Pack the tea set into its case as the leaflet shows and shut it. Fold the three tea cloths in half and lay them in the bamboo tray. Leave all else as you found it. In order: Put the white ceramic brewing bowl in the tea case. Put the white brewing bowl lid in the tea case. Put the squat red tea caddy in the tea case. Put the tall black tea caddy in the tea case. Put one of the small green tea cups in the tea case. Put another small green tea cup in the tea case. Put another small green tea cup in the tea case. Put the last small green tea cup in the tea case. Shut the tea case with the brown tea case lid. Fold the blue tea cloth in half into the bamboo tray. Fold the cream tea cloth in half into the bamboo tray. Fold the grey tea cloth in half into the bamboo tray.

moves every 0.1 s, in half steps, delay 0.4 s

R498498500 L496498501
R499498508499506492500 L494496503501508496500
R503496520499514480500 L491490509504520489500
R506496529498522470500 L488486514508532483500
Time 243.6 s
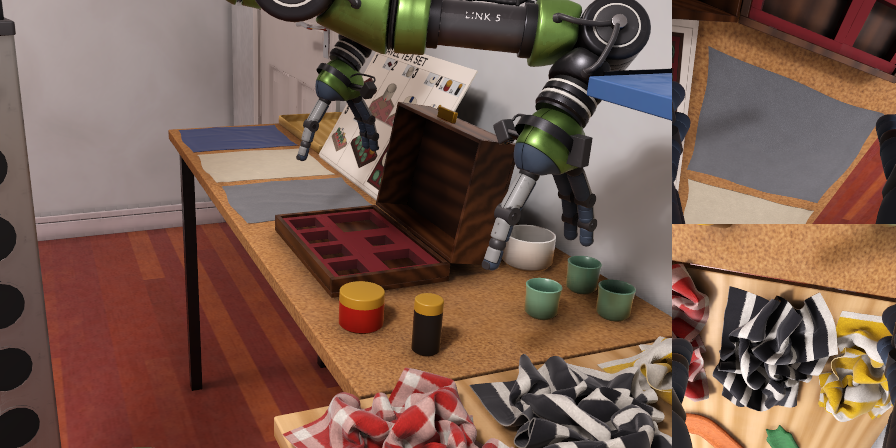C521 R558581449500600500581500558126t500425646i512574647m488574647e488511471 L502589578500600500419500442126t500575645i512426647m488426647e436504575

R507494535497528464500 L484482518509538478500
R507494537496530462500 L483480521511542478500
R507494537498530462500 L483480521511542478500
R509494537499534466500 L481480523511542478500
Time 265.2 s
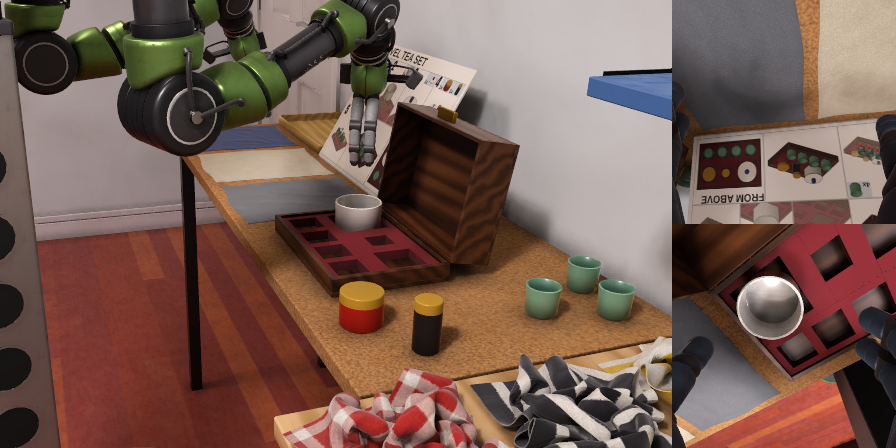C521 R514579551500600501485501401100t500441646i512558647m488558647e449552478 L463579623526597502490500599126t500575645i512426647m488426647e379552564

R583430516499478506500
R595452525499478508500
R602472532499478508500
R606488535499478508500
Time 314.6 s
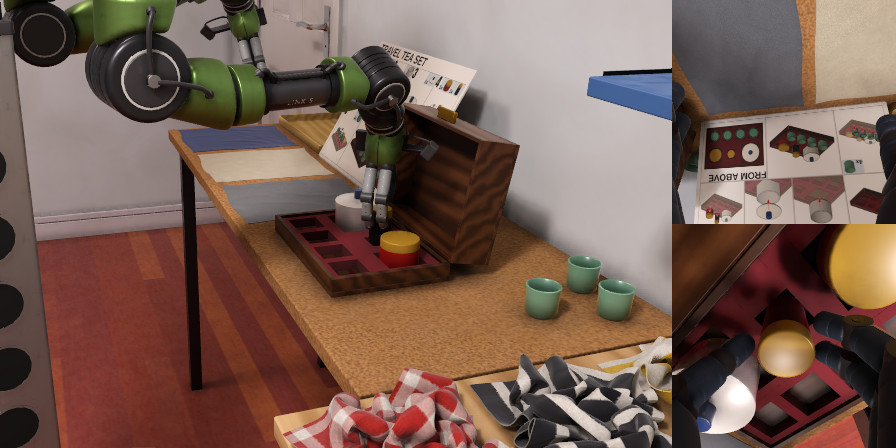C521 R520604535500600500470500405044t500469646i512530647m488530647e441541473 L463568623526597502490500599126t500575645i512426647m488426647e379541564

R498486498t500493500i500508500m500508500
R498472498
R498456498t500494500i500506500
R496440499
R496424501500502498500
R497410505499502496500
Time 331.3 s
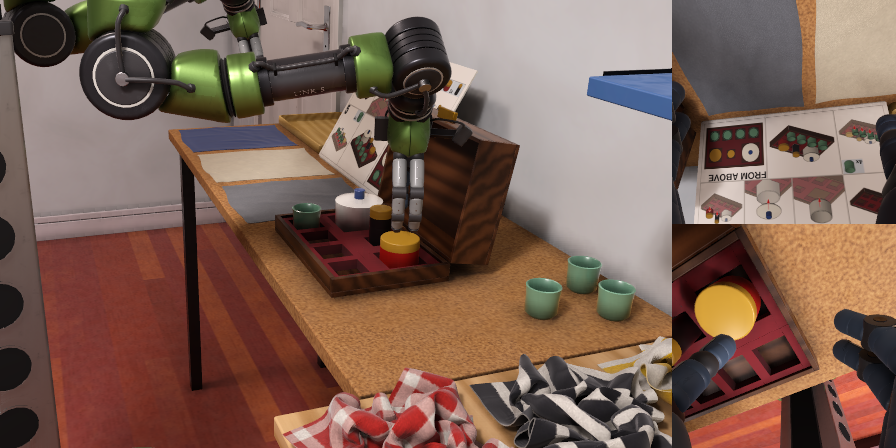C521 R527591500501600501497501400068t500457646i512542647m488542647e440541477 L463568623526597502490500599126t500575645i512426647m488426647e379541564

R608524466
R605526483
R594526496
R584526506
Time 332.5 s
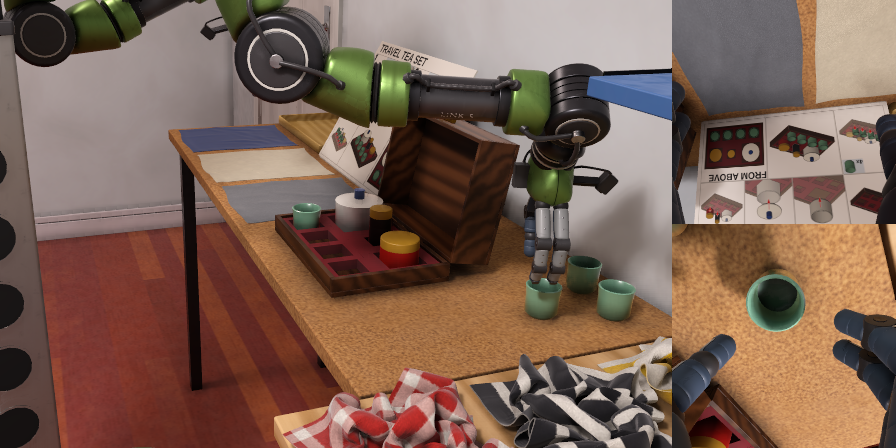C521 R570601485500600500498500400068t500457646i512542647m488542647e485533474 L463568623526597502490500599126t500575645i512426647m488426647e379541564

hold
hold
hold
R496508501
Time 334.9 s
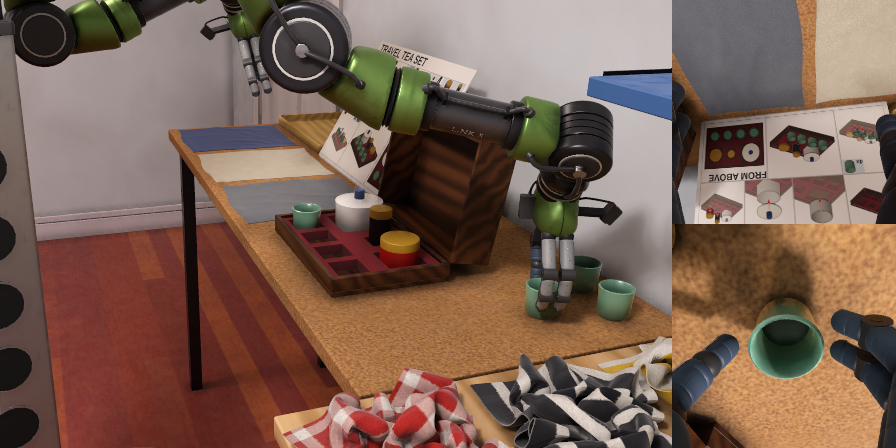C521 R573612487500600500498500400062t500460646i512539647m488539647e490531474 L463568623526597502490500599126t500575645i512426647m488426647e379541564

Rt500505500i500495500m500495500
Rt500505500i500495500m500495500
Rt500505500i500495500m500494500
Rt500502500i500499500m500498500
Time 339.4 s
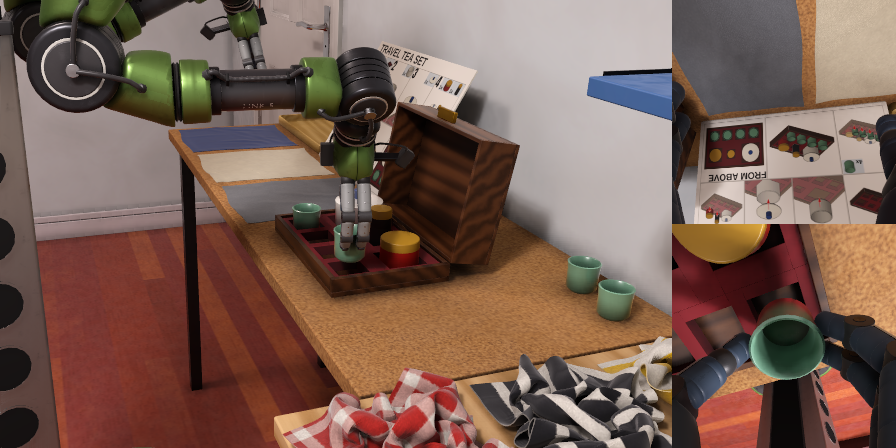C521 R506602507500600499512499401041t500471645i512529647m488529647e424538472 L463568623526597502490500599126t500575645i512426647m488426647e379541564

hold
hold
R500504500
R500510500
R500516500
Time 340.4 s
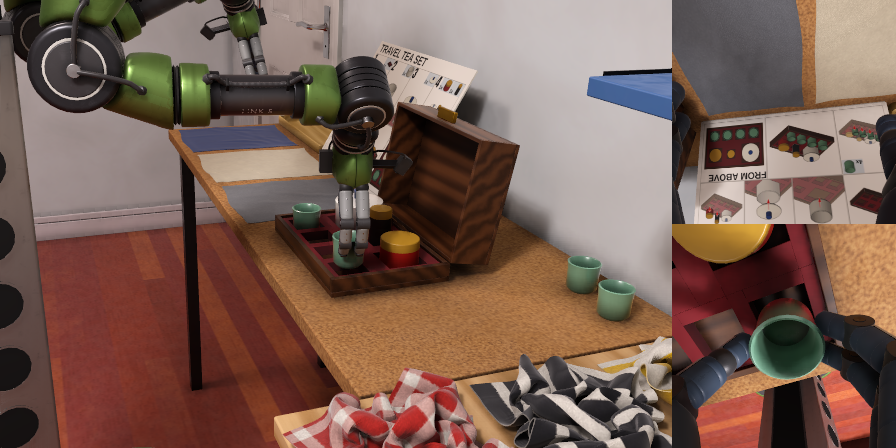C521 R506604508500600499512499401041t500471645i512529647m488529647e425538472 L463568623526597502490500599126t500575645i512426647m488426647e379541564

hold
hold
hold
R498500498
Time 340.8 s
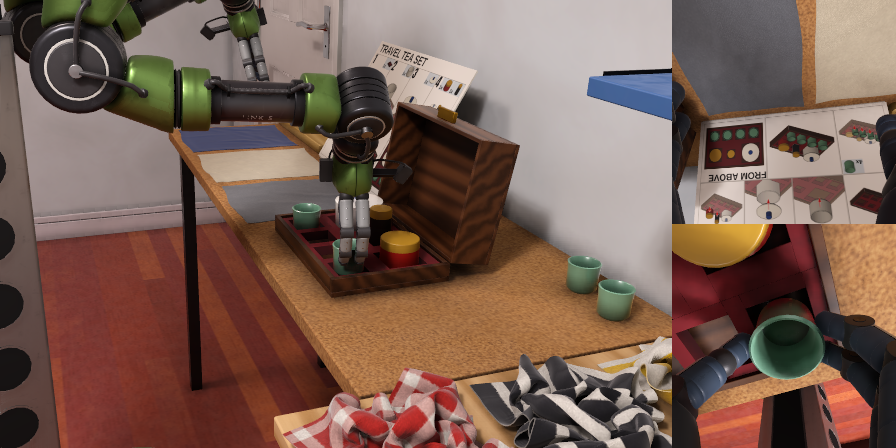C521 R506608508500600499512499401041t500471645i512529647m488529647e425538472 L463568623526597502490500599126t500575645i512426647m488426647e379541564

hold
hold
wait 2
R500500498
hold
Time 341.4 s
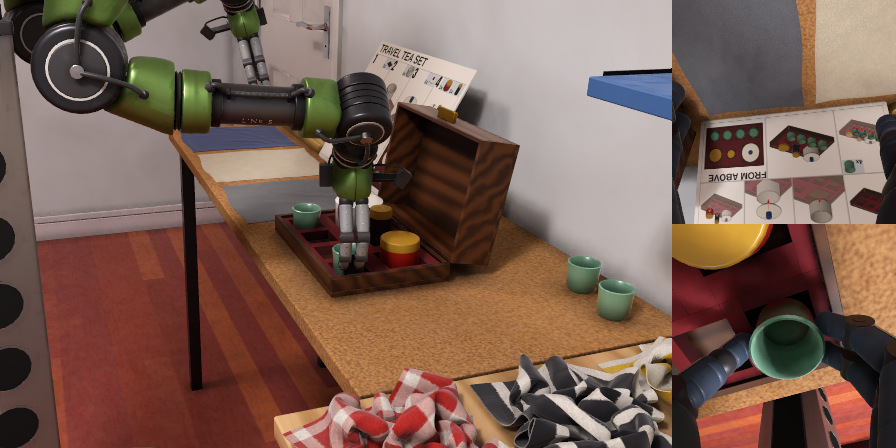C521 R506609508500600499512499401041t500471645i512529647m488529647e425538472 L463568623526597502490500599126t500575645i512426647m488426647e379541564

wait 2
R498500498t500508498i500493498m500492498
Rt500503500i500498500m500497500
Rt500499500i500501500m500501500
Rt500498500i500502500m500502500
Rt500497500i500504500m500504500
Rt500496500i500504500m500504500
Rt500492500i500507500m500507500
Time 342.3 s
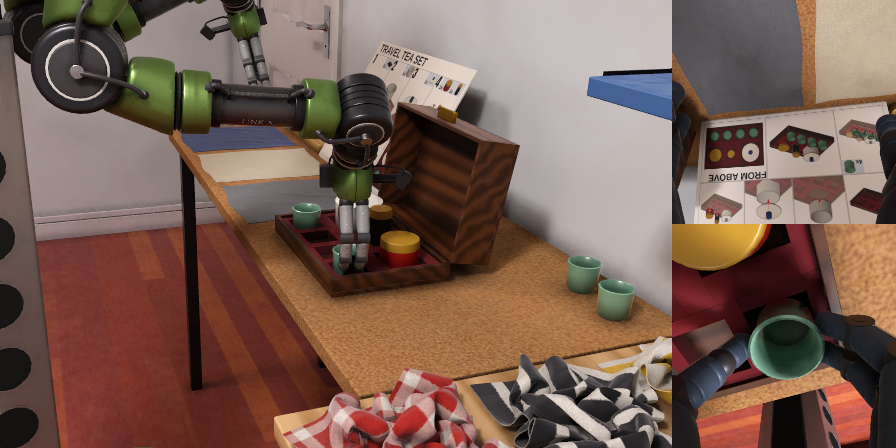C521 R507610507500600499512499401042t500471646i512529647m488529647e425538472 L463568623526597502490500599126t500575645i512426647m488426647e379541564

hold
hold
hold
hold
hold
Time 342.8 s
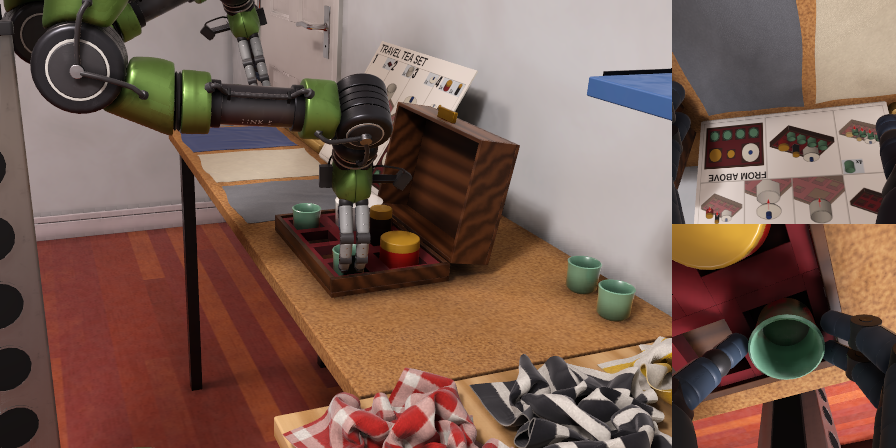C521 R506610507500600499512499401050t500467646i512533647m488533647e425538472 L463568623526597502490500599126t500575645i512426647m488426647e379541564

R498486500t500496500i500505500m500504500
R498474500
R498456498
R501446496t500498500
R518442483500506500500
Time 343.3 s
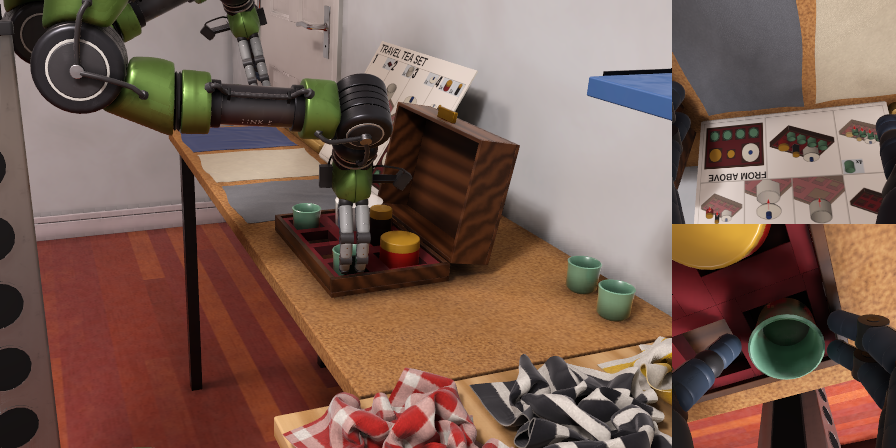C521 R506610507500600499512499401060t500461645i512538647m488538647e425538472 L463568623526597502490500599126t500575645i512426647m488426647e379541564

R538448470500510500500
R564458452500514500500
R582468440500516500500
R595478434500516500500
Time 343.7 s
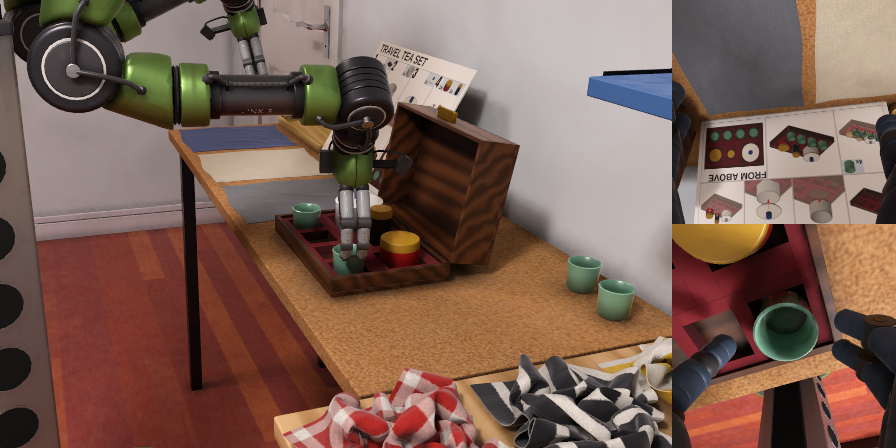C521 R507603507500600499511499401068t500457645i512542647m488541647e425538472 L463568623526597502490500599126t500575645i512426647m488426647e379541564

R601484433500516500500
R606492438500518500500
R611496443500520500500
R614502451500524500500
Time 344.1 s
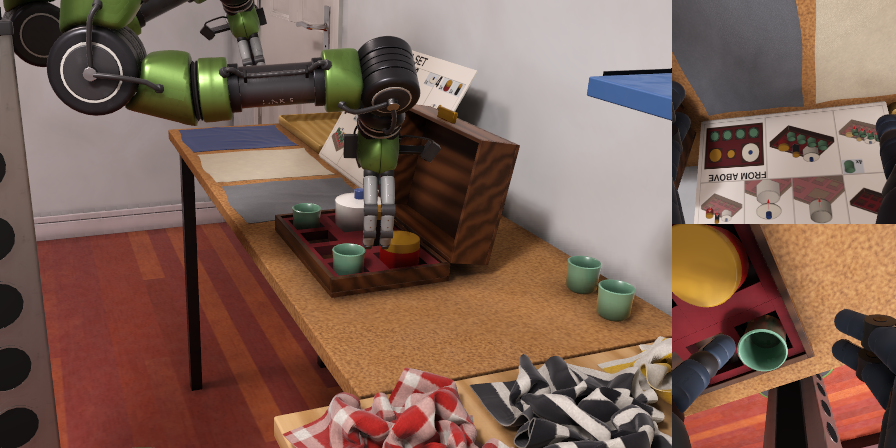C521 R517597500500600500504500400068t500457645i512542647m488542647e430539475 L463568623526597502490500599126t500575645i512426647m488426647e379541564

R617504457500526500500
R620506464500526500500
R621508472498526498500
R622510478498526498500
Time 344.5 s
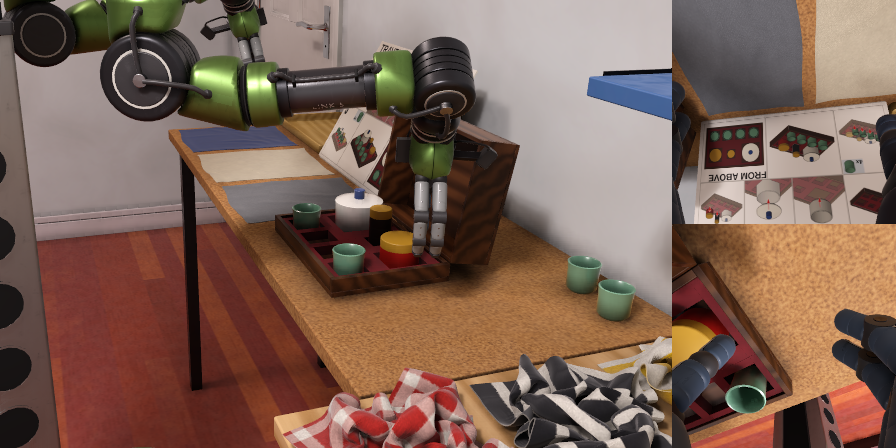C521 R534596491500600500494500400068t500457645i512542647m488542647e445541477 L463568623526597502490500599126t500575645i512426647m488426647e379541564

R623512484500526498500
R622512490500526498500
R620512495500526498500
R615510499500526498500
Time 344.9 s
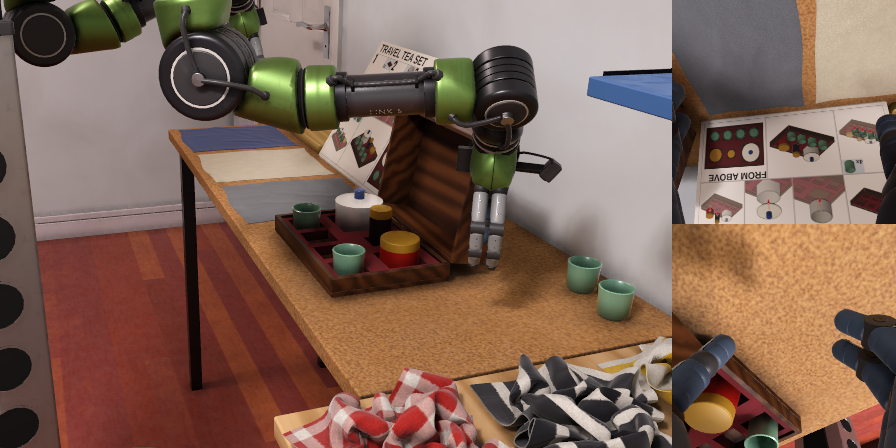C521 R553597485499600500480500402068t500457645i512542647m488542647e462540476 L463568623526597502490500599126t500575645i512426647m488426647e379541564

R607510503500524498500
R596510506500522498500
R586510508500520498500
R574508509500518498500
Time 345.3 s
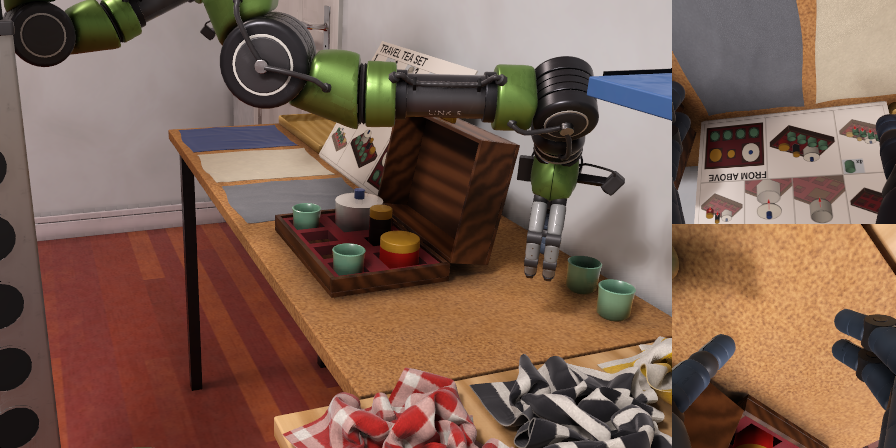C521 R573600484499600500466500406068t500457645i512542647m488542647e480535474 L463568623526597502490500599126t500575645i512426647m488426647e379541564

R564506509500514498500
R552504509500512498500
R540504508500510498500
R525502506
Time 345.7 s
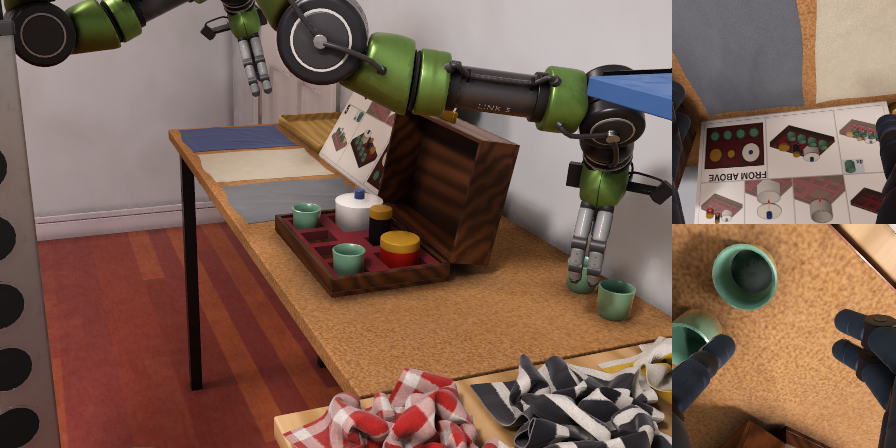C521 R587601485499600500456500410068t500457645i512542647m488542647e495528474 L463568623526597502490500599126t500575645i512426647m488426647e379541564

hold
hold
R498496500500500500500
hold
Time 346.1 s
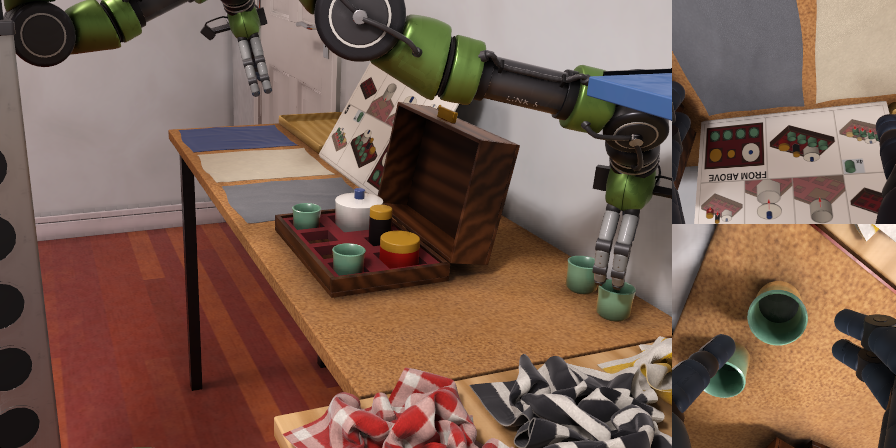C521 R598603486500600500449500414068t500457645i512542647m488542647e505521475 L463568623526597503490500599126t500575645i512426647m488426647e379541564

hold
hold
hold
R496496503
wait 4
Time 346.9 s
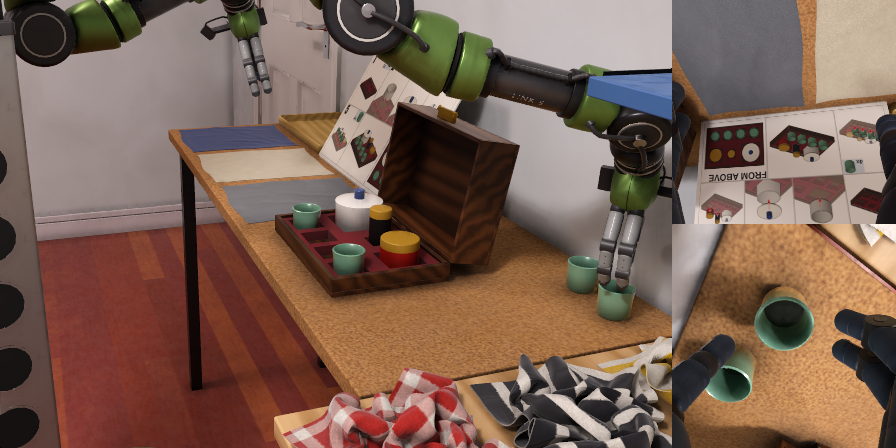C521 R599603487500600500448500415068t500457645i512542647m488542647e508520475 L463568623526597502490500599126t500575645i512426647m488426647e379541564

R498506500
R498516500
R500524500
R500526500500500498500
R498528500
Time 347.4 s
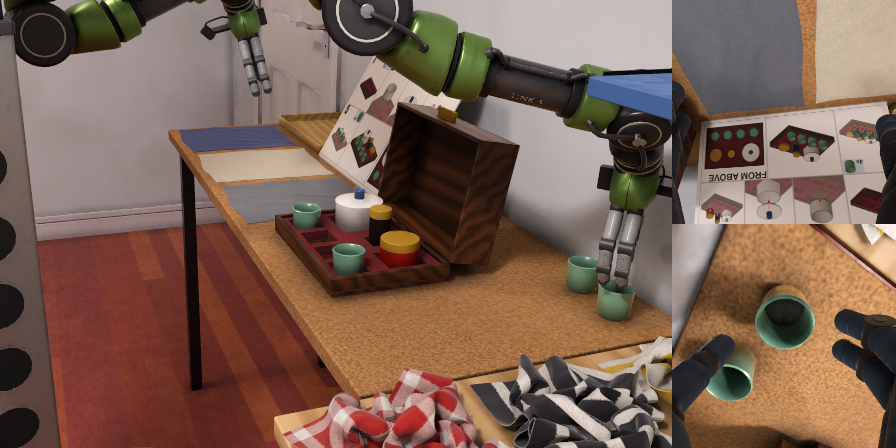C521 R599603487500600500448500415068t500457645i512542647m488542647e507520475 L463568623526597502490500599126t500575645i512426647m488426647e379541564

R498526500
R498524500
R496522501
hold
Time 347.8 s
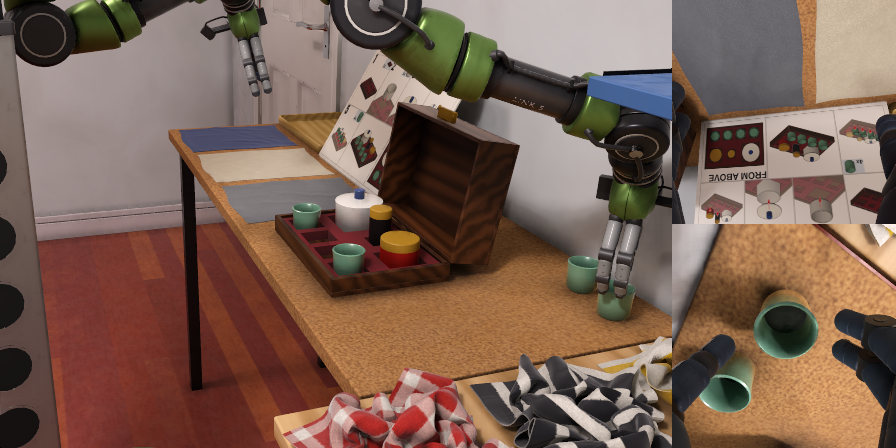C521 R599607487500600500448500415068t500457645i512542647m488542647e510518475 L463568623526597502490500599126t500575645i512426647m488426647e379541564

R496506501
hold
hold
hold
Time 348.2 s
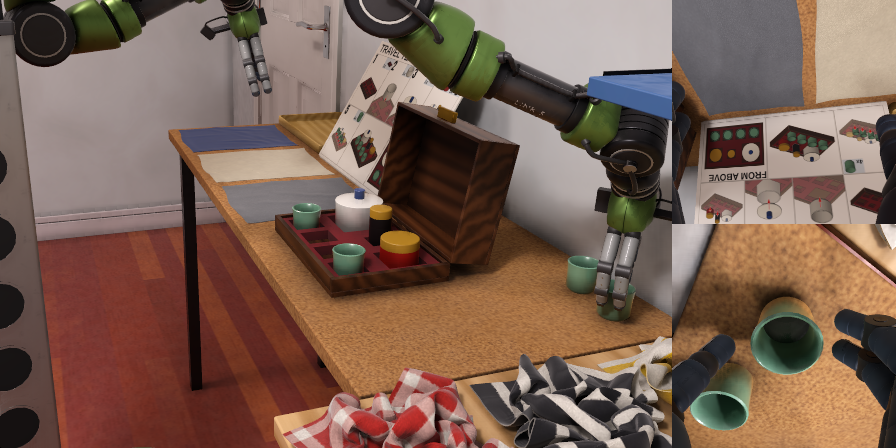C521 R599611487500600500448500415068t500457645i512542647m488542647e513515475 L463568623526597503490500599126t500575645i512426647m488426647e379541564

hold
Rt500505500i500495500m500495500
hold
Rt500505500i500495500
Rt500505500i500495500m500495500
Rt500505500i500495500m500495500
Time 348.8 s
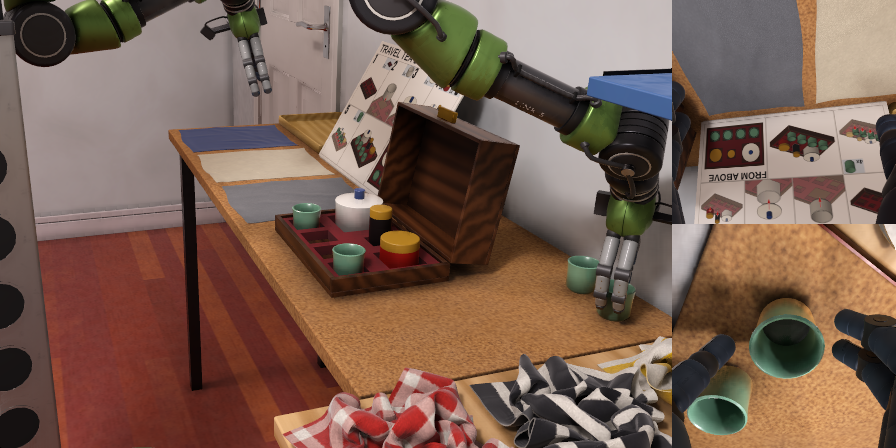C521 R599612487500600500448500415068t500457645i512542647m488541647e514514475 L463568623526597503490500599126t500575645i512426647m488426647e379541564

Rt500505500i500495500m500495500
Rt500505500i500495500m500494500
Rt500505500i500495500m500494500
Rt500505500i500495500m500494500
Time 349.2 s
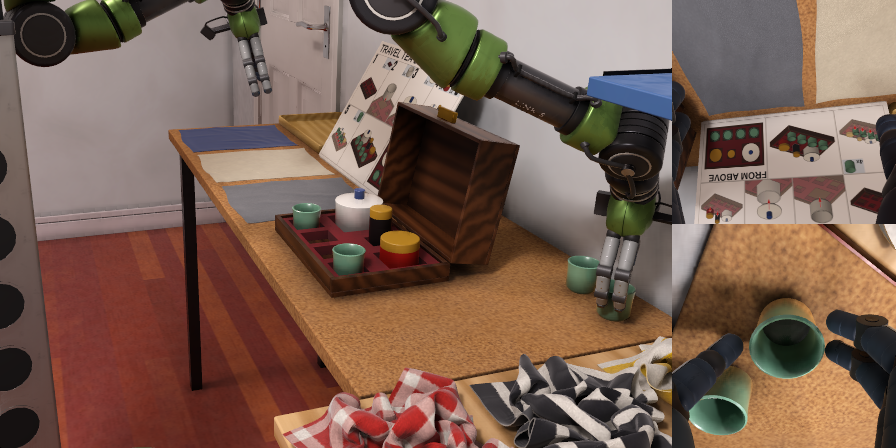C521 R599612487500600500448500415057t500462646i512537647m488536647e514514475 L463568623526597502490500599126t500575645i512426647m488426647e379541564

Rt500505500i500495500m500494500
Rt500500499i500498500m500499499
Rt500505499i500497499m500496499
Rt500509498i500494499m500493498
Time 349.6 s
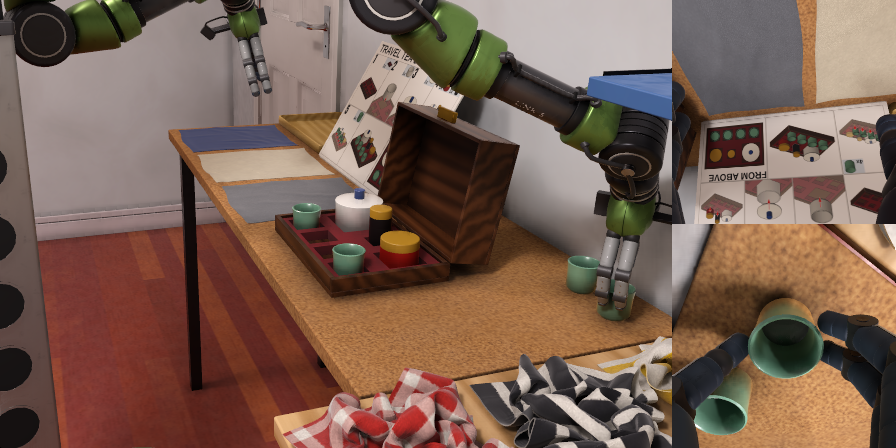C521 R599612487500600500448500415045t500468646i512531647m488530647e514514475 L463568623526597503490500599126t500575645i512426647m488426647e379541564

Rt500513497i500492498m500490498
hold
Ri500491498m500489497
hold
hold
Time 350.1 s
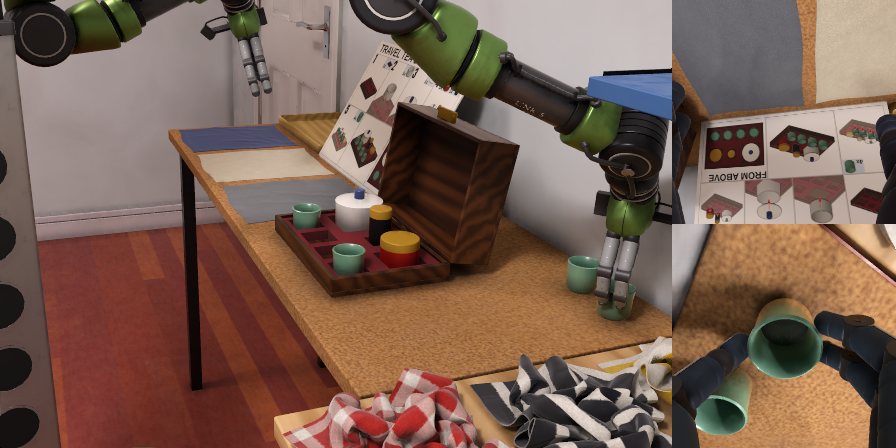C521 R599612487500600500448500415042t500470645i512529647m488529647e514514475 L463568623526597503490500599126t500575645i512426647m488426647e379541564

R496488501
R492476499
R488462498
R479450497
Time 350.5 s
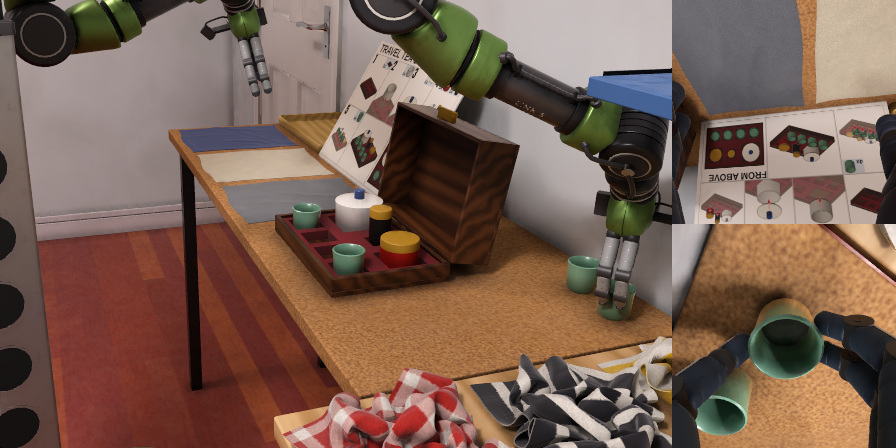C521 R599612487500600500448500415040t500471645i512529647m488528647e514514475 L463568623526597503490500599126t500575645i512426647m488426647e379541564

R461446496500494500500
R441448495500488500500
R416454494500484500500
R400460494500482500500
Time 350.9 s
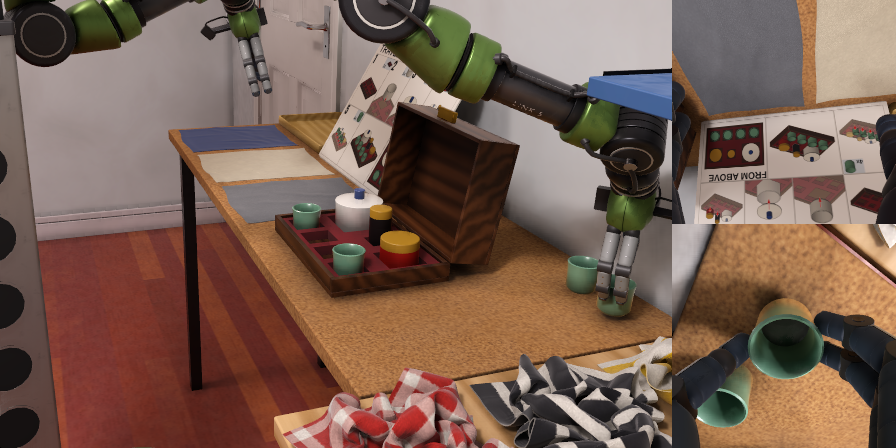C521 R599610487500600500448500415040t500471645i512529647m488528647e511517475 L464568623526597502490500599126t500575645i512426647m488426647e379541564

R388466496500482500500
R383468499500482500500
R381472501500482500500
R380472505500480502500
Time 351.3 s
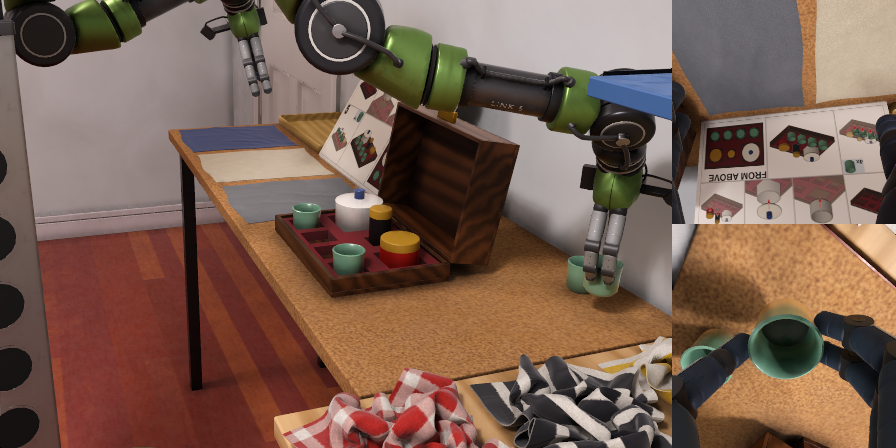C521 R591602486501600500452500412040t500471645i512528647m488528647e498526475 L463568623526597502490500599126t500575645i512426647m488426647e379541564

R380474507500480502500
R380474509500482502500
R381476513500482500500
R381478517500482500500
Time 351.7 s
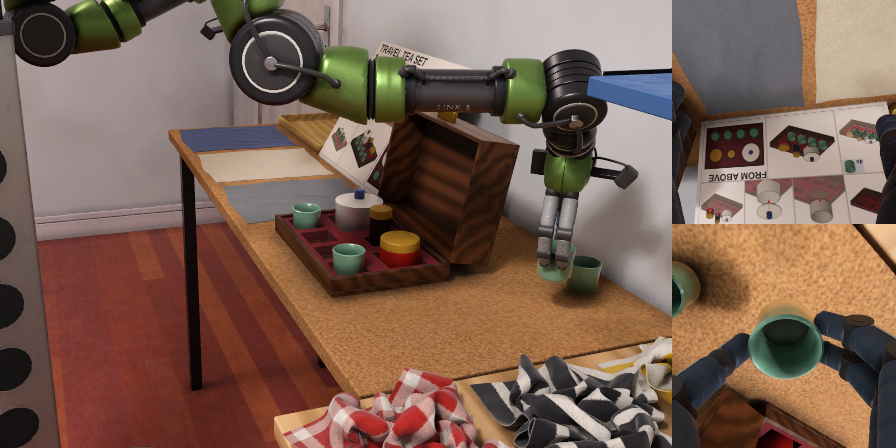C521 R573597485501600500461501408040t500471645i512528647m488528647e480535475 L463568623526597502490500599126t500575645i512426647m488426647e379541564

R382480523500482500500
R383484531500482502500
R389488542500484502500
R393494554500486502500
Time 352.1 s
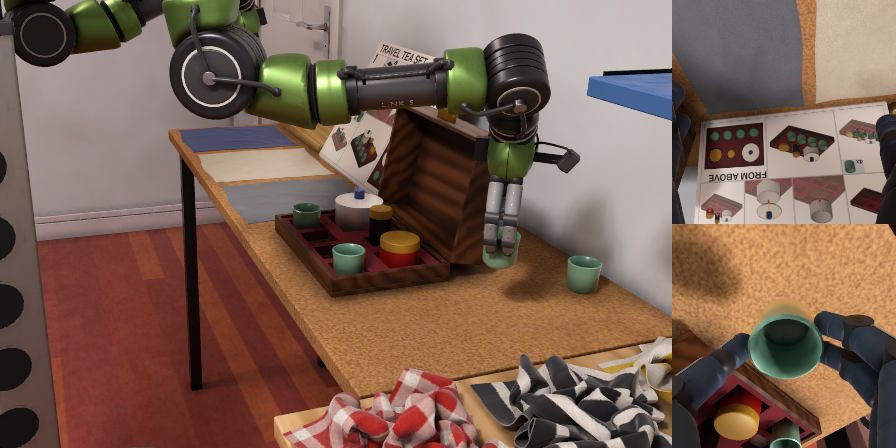C521 R555593486501600500471501404040t500471645i512528647m488528647e463540476 L463568623526597502490500599126t500575645i512426647m488426647e379541564

R401496567500490500500
R408498576500492500500
R413498585
R418500589
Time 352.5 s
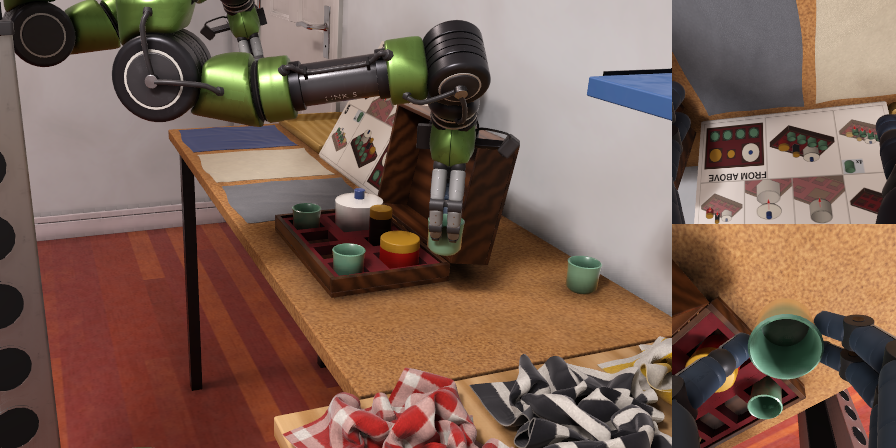C521 R536590491501600500481500402040t500471645i512528647m488528647e446541477 L463568623526597502490500599126t500575645i512426647m488426647e379541564

R422500592500502502500
R424502592502510502500
R427508594502518500500
R430514591502524500500
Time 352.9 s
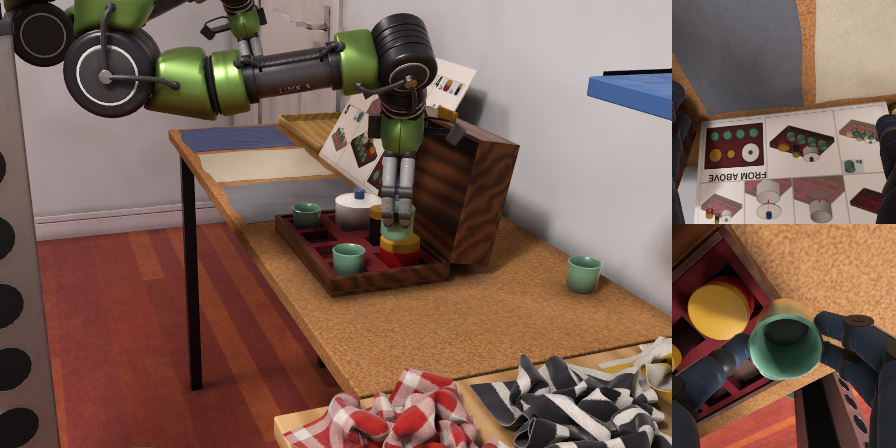C521 R521590502501600500485500401040t500471645i512528647m488528647e433540475 L463568623526597502490500599126t500575645i512426647m488426647e379541564

R434520586502526500500
R441524579502528500500
R448530570502526500500
R456534559504524499500
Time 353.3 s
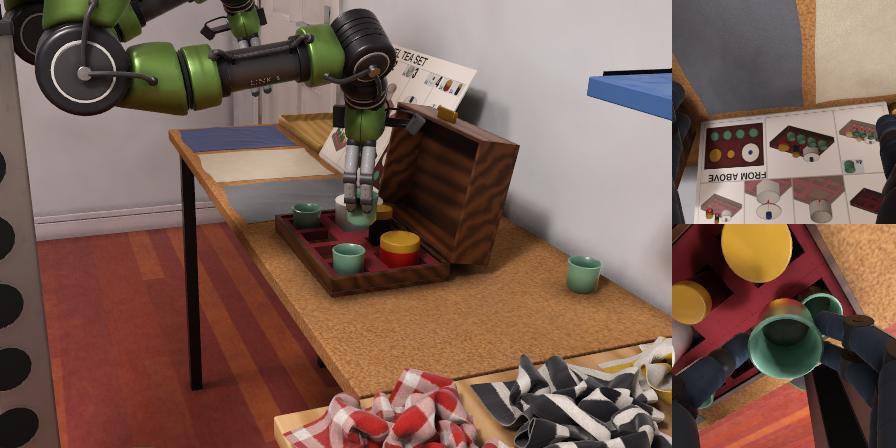C521 R509591517500600499482499402040t500471645i512528647m488528647e426538468 L463568623526597502490500599126t500575645i512426647m488426647e379541564

R468538545502520500500
R476538532502516500500
R485534520
R492530511502506500500
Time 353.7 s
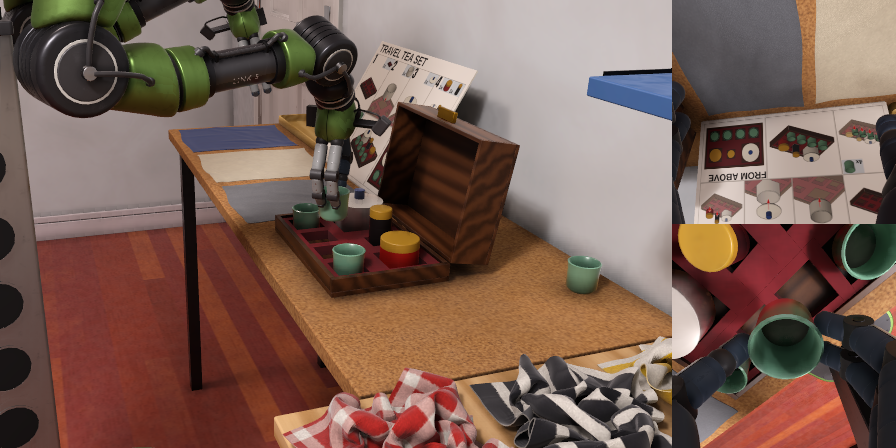C521 R501594529500600499469499405040t500471645i512528647m488528647e427537460 L463568623526597502490500599126t500575645i512426647m488426647e379541564

hold
hold
hold
hold
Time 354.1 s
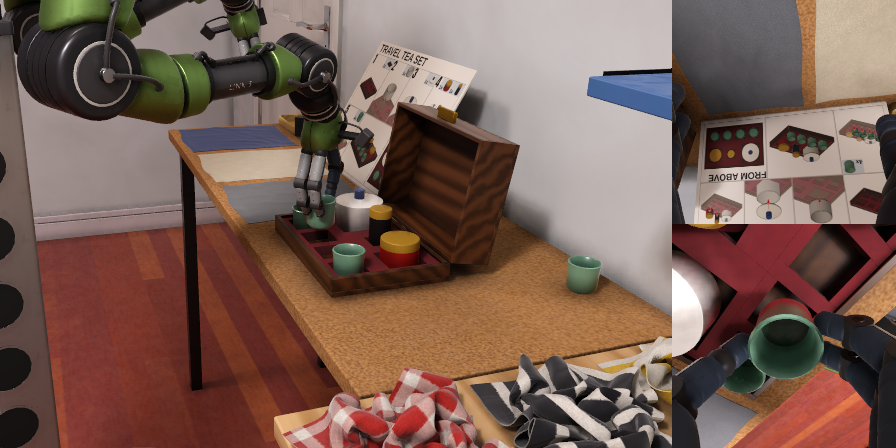C521 R495601537500600500458500409040t500471645i512528647m488528647e430537457 L463568623526597502490500599126t500575645i512426647m488426647e379541564

R498500498
hold
R498500498500496500500
R498502500500490500500
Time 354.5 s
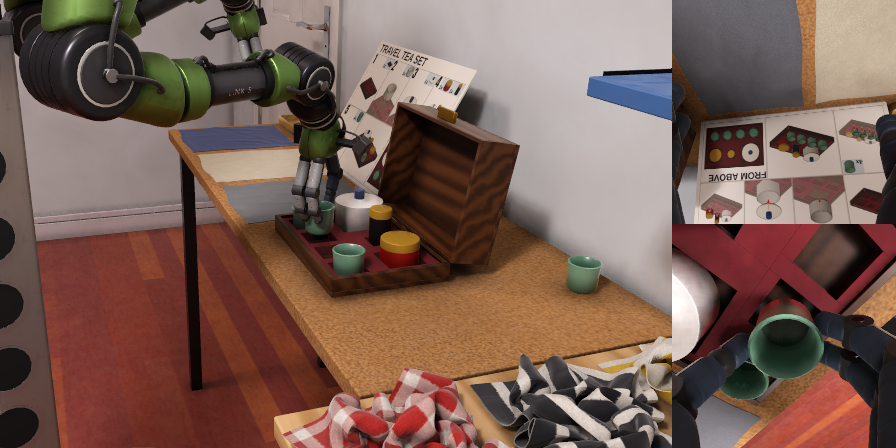C521 R495603537500600500457500410040t500471645i512528647m488528647e430537457 L463568623526597502490500599126t500575645i512426647m488426647e379541564

R498506500500484500500
R498510500500480500500
R498514498500482500500
R500516498
R500516498500492500500
R498518498
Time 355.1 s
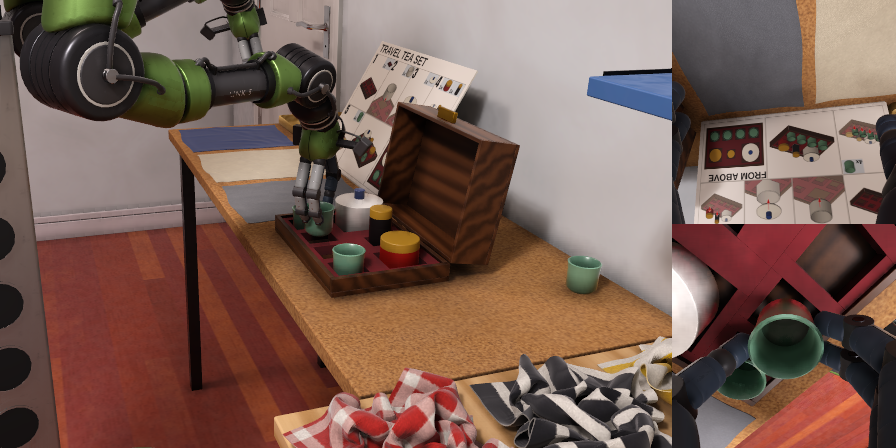C521 R495604537500600500462500407040t500471645i512528647m488528647e430537458 L463568623526597502490500599126t500575645i512426647m488426647e379541564

R498518498
R498518500500498500500
R500514500
hold
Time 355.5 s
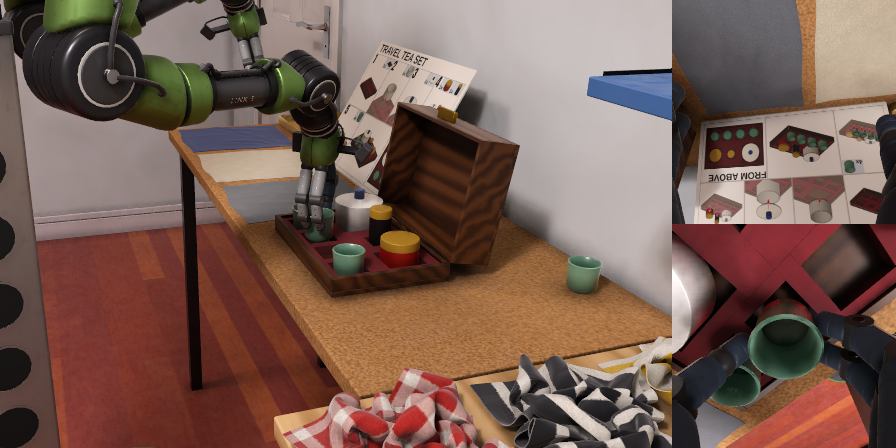C521 R495606537500600500468500405040t500471645i512528647m488528647e430537459 L463568623526597502490500599126t500575645i512426647m488426647e379541564

hold
hold
Rt500508498i500493498m500493498
Rt500503500i500498500m500498500
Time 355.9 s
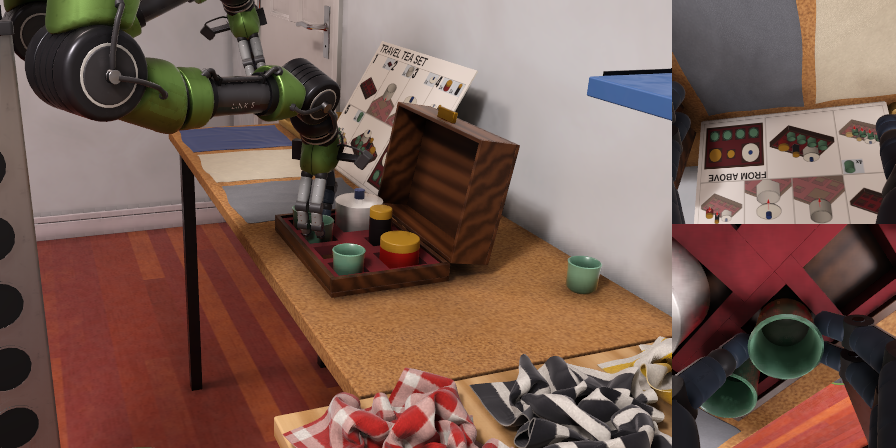C521 R495609537500600500470500405040t500471645i512528647m488528647e431538459 L463568623526597502490500599126t500575645i512426647m488426647e379541564

Rt500499500i500501500m500501500
Rt500498500i500502500m500502500
R498500498t500497500i500503500m500503500
Rt500496500i500504500m500504500
Rt500494500i500506500m500506500
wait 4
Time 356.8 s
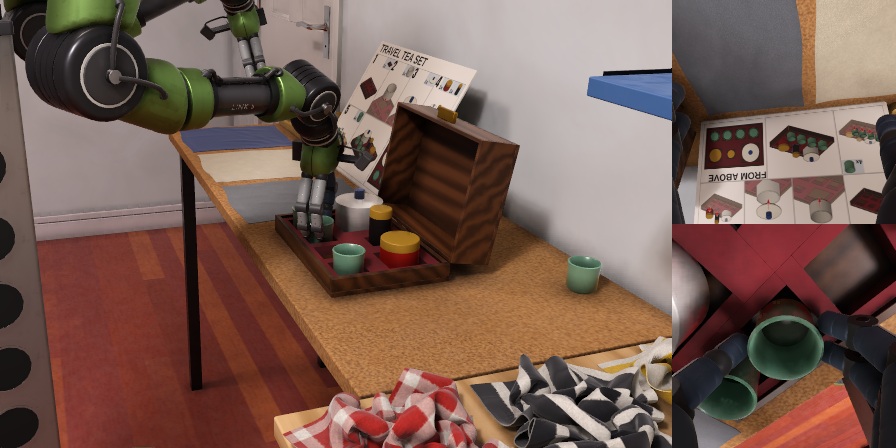C521 R495610537500600500470500405046t500468645i512531647m488531647e431538459 L463568623526597502490500599126t500575645i512426647m488426647e379541564

hold
hold
hold
R500500498
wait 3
R500488500t500495500i500505500m500505500
R500474498
R498456498
R499444496500498500500
R508436487500492500500
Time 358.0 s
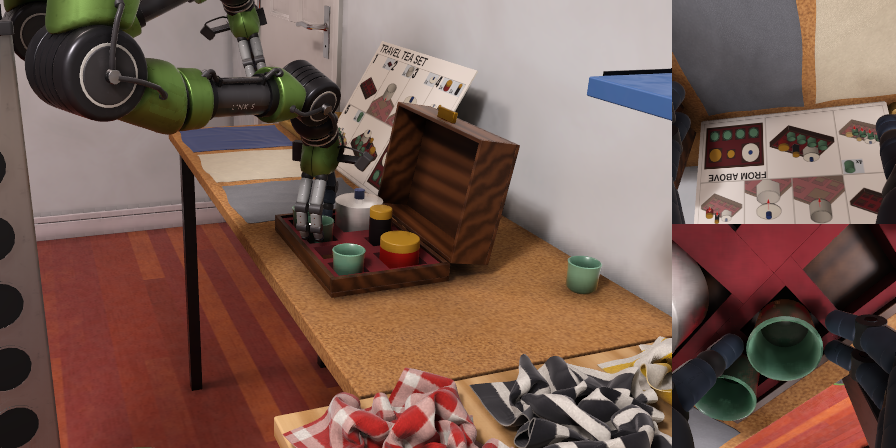C521 R495610537500600500470500405057t500463645i512536647m488536647e431538459 L463568623526597502490500599126t500575645i512426647m488426647e379541564

R522434471500486500500
R541440448500482500500
R558450429500482500500
R568466415500484498500
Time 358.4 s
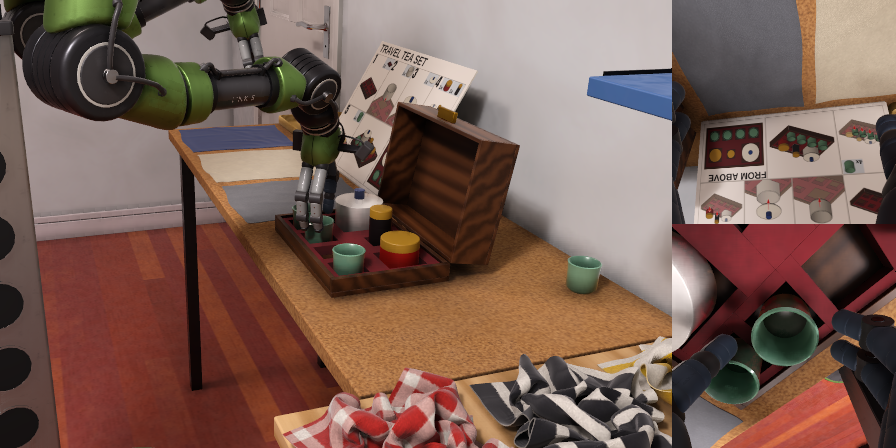C521 R495604537500600500470500405066t500458645i512541647m488540647e430537459 L463568623526597502490500599126t500575645i512426647m488426647e379541564

R573480406500486498500
R575490402
R574494398498494500500
R574498396498496500500
